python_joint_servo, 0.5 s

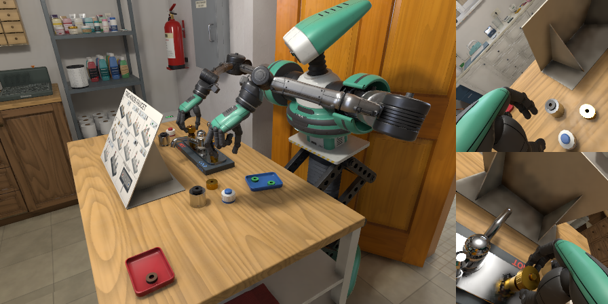R joints -23 102 41 129 72 -65 56, 486 -279 91, 0 1 -100, 100 -5 0, 31, tips 15 22 124, 24 69 125, 6 68 125, -10 43 56, -22 42 51. L joints 118 54 -88 108 -100 73 -138, 556 148 172, 0 0 -100, -97 26 0, 40, tips 15 -19 124, 24 -74 125, 7 -74 125, -10 -40 66, -21 -39 59. Torso joints 184. Base. Camera 904 801 519, -43 -79 -43, -87 49 -3
right.servo_j([-0.396, 1.773, 0.715, 2.244, 1.249, -1.136, 0.972])
right.gripper.move(0.031)
right.move_thumb(0.015, 0.022, 0.124)
right.move_index(0.024, 0.069, 0.125)
right.move_middle(0.006, 0.068, 0.125)
right.move_ring(-0.010, 0.043, 0.056)
right.move_little(-0.022, 0.042, 0.051)
left.servo_j([2.066, 0.938, -1.534, 1.888, -1.745, 1.281, -2.401])
left.gripper.move(0.040)
left.move_thumb(0.015, -0.019, 0.124)
left.move_index(0.024, -0.074, 0.125)
left.move_middle(0.007, -0.074, 0.125)
left.move_ring(-0.010, -0.040, 0.066)
left.move_little(-0.021, -0.039, 0.059)
torso.move(0.184)
base.move(0.000, 0.000, 0.000)

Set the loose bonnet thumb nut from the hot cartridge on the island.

right.servo_j([-0.245, 1.592, 0.740, 2.236, 1.279, -1.366, 0.892])
right.gripper.move(0.015)
right.move_thumb(0.017, 0.038, 0.121)
right.move_index(0.023, 0.059, 0.123)
right.move_middle(0.006, 0.063, 0.123)
left.servo_j([2.066, 0.937, -1.534, 1.887, -1.745, 1.281, -2.400])
left.move_index(0.024, -0.075, 0.125)
left.move_middle(0.007, -0.075, 0.125)
